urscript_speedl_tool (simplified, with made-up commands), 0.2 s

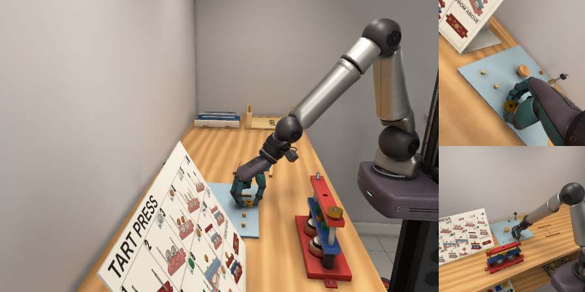R 86 464 855, 0 100 0, -99 0 -16, 22, tips 15 27 124, 23 63 125, 6 64 125, -10 40 63, -21 39 56. Base. Camera 488, 0 32 95, 100 0 0

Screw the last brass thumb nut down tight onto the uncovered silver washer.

speedl(in_tool([0.020, -0.024, -0.129, 0.01, 0.00, -0.17]), a=5)
rq_move(236)
set_thumb([-0.005, -0.026, 0.009])
set_index([0.005, 0.007, 0.005])
set_middle([-0.002, 0.008, 0.005])
set_ring([0.000, 0.000, -0.005])
set_little([0.000, 0.000, 0.000])
set_base([0.000, 0.000, 0.00])
